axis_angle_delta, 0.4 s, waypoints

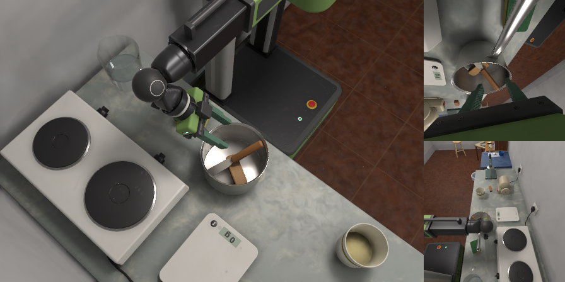R 162 -587 969, 55 34 -77, -53 85 0, 58. Camera 397 -909 1852, -25 30 -92, 77 64 -1

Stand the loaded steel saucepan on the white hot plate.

position: -4.2 -0.8 1.4; rotation: 0.09 -0.23 -0.97 19.6
